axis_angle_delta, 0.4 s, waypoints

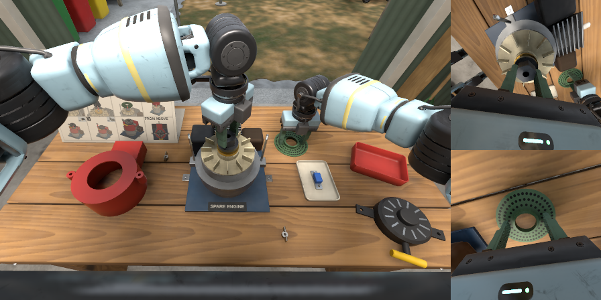R 637 -237 15, -1 -1 -100, -1 -100 1, 68. L 491 -6 199, 0 0 -100, 79 -61 0, 34. Base. Head 0 52. Camera 181 0 543, 62 0 -79, 0 -100 0

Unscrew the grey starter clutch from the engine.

right position: 0.0 0.0 0.0; rotation: -0.44 0.82 -0.37 0.1
left position: 0.1 0.1 -0.1; rotation: 0.00 0.00 1.00 6.8; gripper: 4.5
base: 0.0 0.0 0.0
